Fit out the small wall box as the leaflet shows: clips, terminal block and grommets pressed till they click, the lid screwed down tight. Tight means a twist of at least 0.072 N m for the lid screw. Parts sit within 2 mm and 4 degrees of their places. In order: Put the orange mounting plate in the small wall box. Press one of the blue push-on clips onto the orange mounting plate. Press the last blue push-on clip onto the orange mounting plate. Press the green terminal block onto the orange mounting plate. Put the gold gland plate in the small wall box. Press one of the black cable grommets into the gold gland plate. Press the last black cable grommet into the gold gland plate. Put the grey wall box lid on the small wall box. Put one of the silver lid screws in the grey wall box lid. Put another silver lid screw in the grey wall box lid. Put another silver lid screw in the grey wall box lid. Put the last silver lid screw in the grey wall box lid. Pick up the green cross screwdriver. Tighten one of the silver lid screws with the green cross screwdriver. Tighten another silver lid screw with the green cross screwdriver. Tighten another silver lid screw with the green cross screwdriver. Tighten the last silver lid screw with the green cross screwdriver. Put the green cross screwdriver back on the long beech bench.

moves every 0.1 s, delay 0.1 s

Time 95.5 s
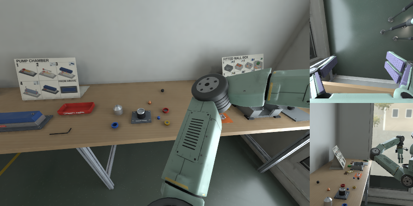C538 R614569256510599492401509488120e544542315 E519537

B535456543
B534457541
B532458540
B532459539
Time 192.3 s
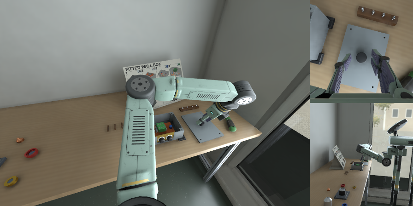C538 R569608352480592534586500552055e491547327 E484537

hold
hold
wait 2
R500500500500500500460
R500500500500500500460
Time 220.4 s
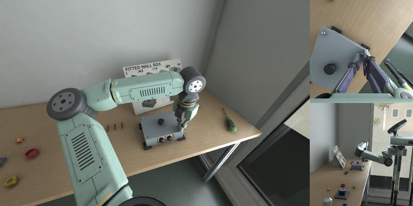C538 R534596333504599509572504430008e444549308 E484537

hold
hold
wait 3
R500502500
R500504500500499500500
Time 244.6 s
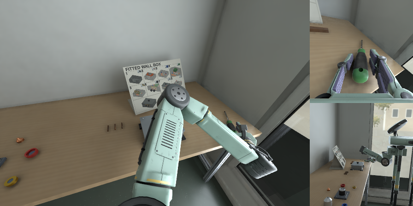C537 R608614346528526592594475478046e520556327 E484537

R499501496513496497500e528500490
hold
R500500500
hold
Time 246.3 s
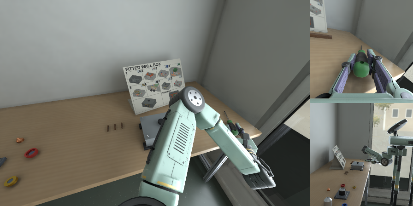C538 R608612344524511596595475479031e530556324 E484537

R482467504484499499500
R472469508481499499500
R466472509481498499500e438489506
R463473509482498500500e437500505
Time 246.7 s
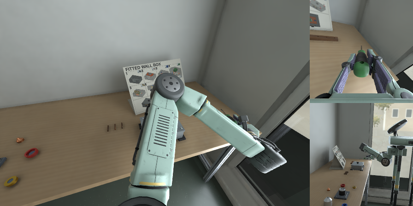C538 R599598346523534591594470487031e512545325 E484537

R462475510482498500500e440512504
R461475511482497500500e445513500
R461475511482496500500
R461475510482496500500
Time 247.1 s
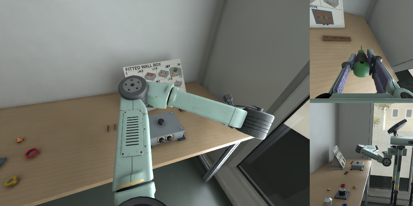C538 R583587350520558579595468499031e486547326 E484537

R461474510481496500500
R461475510481495501500
R461475510481495502500
R461475510481495502500e479492489
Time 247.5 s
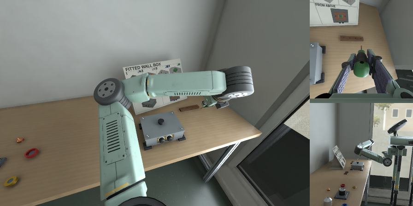C538 R566576354516578561594470514031e469548322 E484537

R461475510481495502500
R460473510481494502500
R461475509482494503500
R461475509482495503500
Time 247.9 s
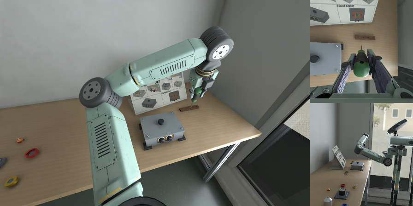C538 R549565357510592538593478528031e462545318 E484537

R461475509482495504500
R463478509482494504500e504480492
R466481509482494505500e507477491
R475492506486495504500e506485494
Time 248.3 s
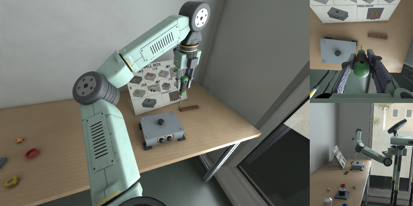C538 R533555361504599512592492539031e462540315 E484537

R487508503491497503500
R496516501
R500511500499499501500
R500504500
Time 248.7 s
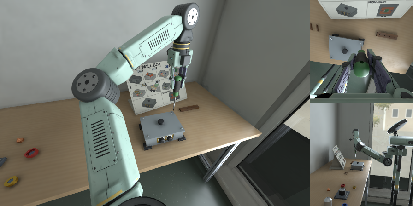C538 R528557362500600500590499543031e463537314 E484537

R500502500
hold
hold
hold
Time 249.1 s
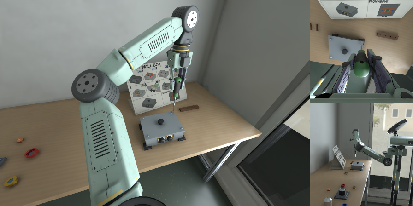C538 R528558362500600500590500544031e462538315 E484537

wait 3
R498503502
R495507504499499500500
R496509503499498500500
R499508501500500500500
R501505500500515500500
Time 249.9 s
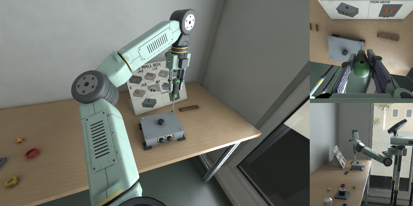C538 R527561363500600500589500545031e461539315 E484537

R501503500500533500500e500502501
R501502500500548500500e500501500
R501503500500556500500e499499499
R501503500499560500500e500500500
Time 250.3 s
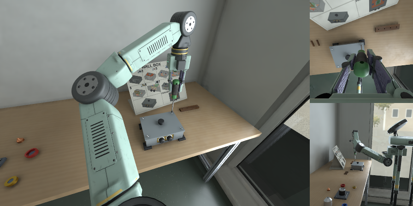C537 R527561363500600500600500504031e461540315 E484537

R501503500499560500500
R501503500500561501500e500502501
R500503500500561501500e500499499
R500503500500561500500e499498498
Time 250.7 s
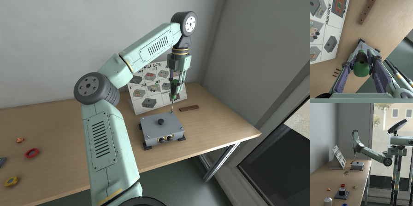C537 R528562363500600500567500425031e462540316 E484537

R500503500500561500500
R500503499500561501500e499500500
R500503499500561501500
R499503500500560500500e498498498
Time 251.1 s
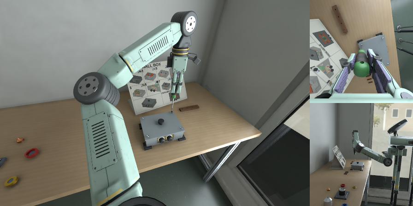C537 R528561363500600500482500402031e461540315 E484537

R499503500500560500500
R499503500500561500500e497498497
R499502500501562500500
R499502500500560500500e497501499
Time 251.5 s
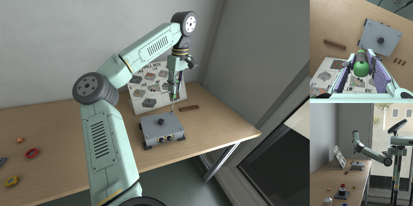C537 R527561362500600500412500453031e461539315 E484537

R499502501500557500500e498500499
R499498501500536500500
R500493500500510500500
R501493500500478500500
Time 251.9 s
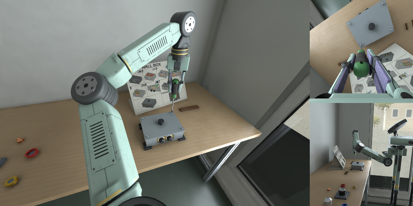C537 R527561362500600500403500524031e461540315 E484537

R501496499501454500500
R500498499501443500500
R500498499500442500500e500489493
R501498500500441500500
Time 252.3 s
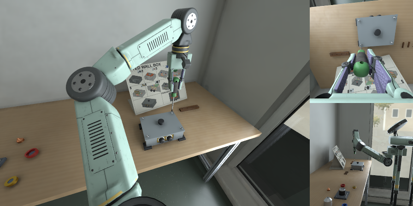C538 R527559362500600501405500470031e461535312 E484537

R501499500500442500500
R500499500500442499500e500491494
R500498500500442499500e500495497
R500498501500442500500e501500500
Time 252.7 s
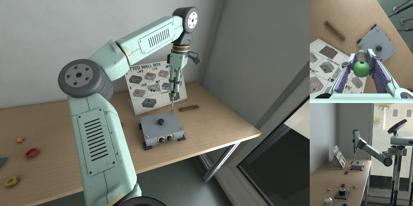C537 R527559362500600500463500407031e461530309 E484537

R499498500500441500500e501500500
R499499500500441500500e500500500
R499499500500441500500e500501501
R499499500500442500500e500499500
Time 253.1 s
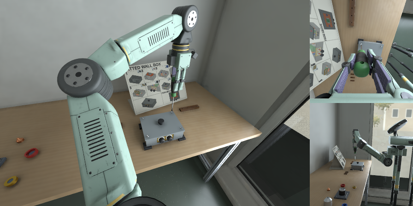C538 R527558362500600500548500412031e462529309 E484537

R499500500500443500500e499502501
R499500500500457500500e500502502
R500500500500474500500
R500500500500487500500
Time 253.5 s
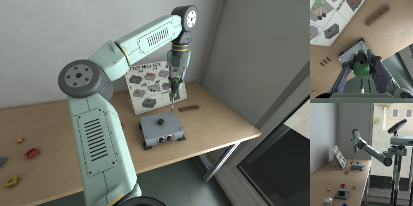C538 R527558362500600500596500471031e461530309 E484537

hold
hold
R501503502
R501507503
